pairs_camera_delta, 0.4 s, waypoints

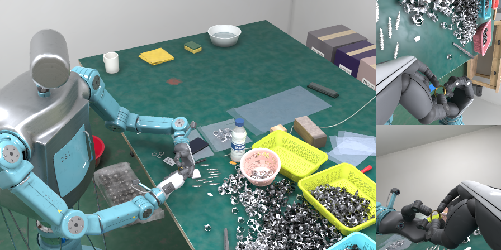R -22 169 1839, 34 -39 86, 80 -36 -48, 9, tips 17 30 106, 18 63 109, 6 44 65. L -30 173 1831, -35 41 -84, -50 -84 -21, 8, tips 17 -30 106, 18 -62 108, 6 -44 65. Camera 1311, -1 -82 -57

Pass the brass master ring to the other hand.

R: position x=+0 y=+0 z=+0 grip=+12 thumb thumb_x=+0 thumb_y=-8 thumb_z=+1 index index_x=-1 index_y=+9 index_z=-1 middle middle_x=+0 middle_y=-1 middle_z=+6 | L: position x=+0 y=+0 z=+0 grip=-3 thumb thumb_x=+0 thumb_y=-1 thumb_z=-2 index index_x=+0 index_y=+4 index_z=-2 middle middle_x=+0 middle_y=+0 middle_z=+0
